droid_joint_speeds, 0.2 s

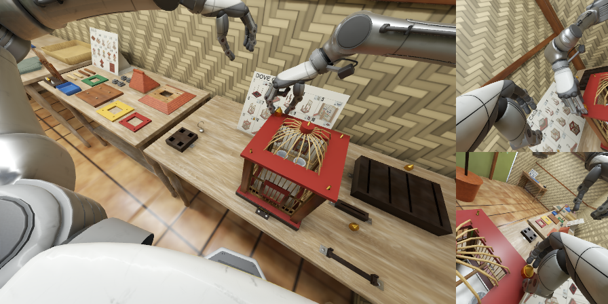R joints 96 52 -76 104 118 -55 -23, 599 -7 284, 1 0 -100, -2 100 0, 30, tips 15 27 134, 25 74 136, 7 74 135, -11 44 71. L joints 96 79 -70 118 98 -40 18, 635 149 431, 22 -26 -94, -60 72 -34, 42, tips 14 -22 134, 25 -80 135, 7 -80 135, -11 -80 131. Torso joints 670. Base. Camera 129 24 584, 61 20 -77, 31 -95 0

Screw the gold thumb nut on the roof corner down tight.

[-0.26, -0.54, 0.56, -0.92, 0.64, -1.39, -2.04, 0.71, 0.000, 0.000, 0.000, 0.000, 0.000, 0.000, 0.000, 0.000, 0.000, 0.000, 0.000, 0.000, 0.00, 0.01, 0.00, 0.01, 0.00, 0.00, 0.01, 0.60, 0.000, 0.000, 0.000, 0.000, 0.000, 0.000, 0.000, 0.000, 0.000, 0.000, 0.000, 0.000, 0.000, 0.000, 0.000, 0.00]
